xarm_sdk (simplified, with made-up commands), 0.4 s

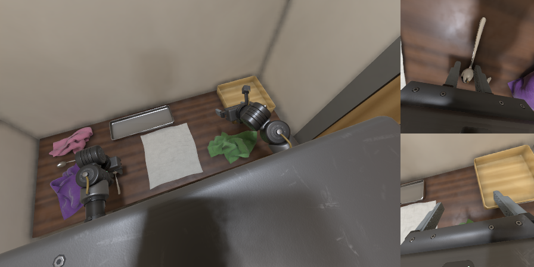R 493 -300 187, 72 0 -70, -1 -100 0, 110. L 437 271 22, 0 0 -100, -2 100 0, 30. Base. Camera 110 -22 821, 43 -16 -89, -34 -94 0
right.set_servo_cartesian([493.2, -299.8, 187.4, -179.7, -45.8, -0.5])
right.set_gripper_position(850)
left.set_servo_cartesian([437.4, 271.0, 22.5, 179.8, -0.3, -179.0])
left.set_gripper_position(234)
base.move(0.0, 0.0, 0.0)

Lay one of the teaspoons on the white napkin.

right.set_servo_cartesian([493.0, -299.8, 187.5, -179.7, -45.8, -0.5])
left.set_servo_cartesian([436.5, 271.4, 17.2, 179.8, -0.2, -179.0])
